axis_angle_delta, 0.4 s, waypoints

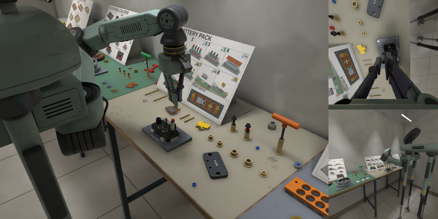R 543 15 160, 1 0 -100, -98 18 -1, 9. Base. Camera 87 -585 572, 48 71 -52, 81 -59 -5

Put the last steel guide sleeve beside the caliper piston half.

position: -2.3 7.1 -2.2; rotation: 0.76 0.65 -0.05 0.5; gripper: 0.6
base: 0.0 0.0 0.0
